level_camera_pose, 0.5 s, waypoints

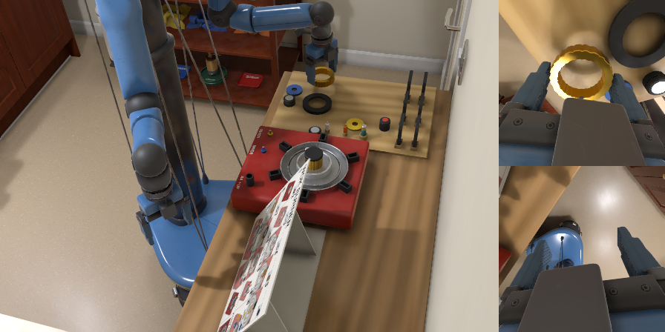R -286 1113 893, 1 100 -5, -84 -2 -55, 94. L 139 1194 1567, 1 100 0, -79 1 -61, 83. Base. Camera 1259, -6 71 70, 100 8 0
R429778473501600495416498445094 L535799642501600500421501439083 B500500500

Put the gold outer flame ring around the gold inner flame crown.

L533771619515598490418507443073
